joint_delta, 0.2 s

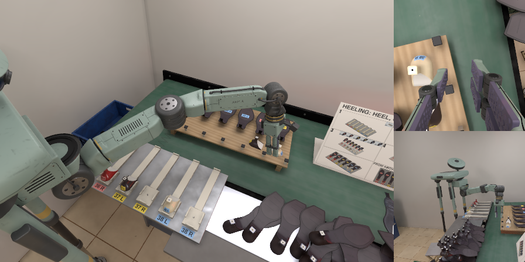R joints 6 103 93 39 -111 -85 -141, 851 -378 146, 3 -29 -96, -100 -9 -1, 32. Torso joints 598. Base. Camera 215 -502 783, 54 46 -70, 68 -73 3

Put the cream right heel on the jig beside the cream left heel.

R498501500504500500498500 B546510501
